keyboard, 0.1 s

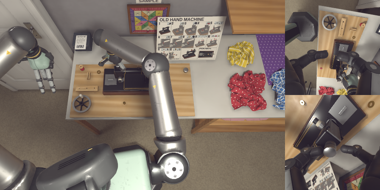R -151 974 531, 3 100 -2, -71 4 71, 33, tips 0 -27 129, 23 98 133, 0 23 131, -23 99 132. L -411 761 392, 0 100 -1, -8 1 100, 16, tips 0 17 129, 23 -103 129, 0 -16 130, -23 -102 129. Base. Camera 1199, -1 94 34, 100 1 0

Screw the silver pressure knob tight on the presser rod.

R> r5 x2
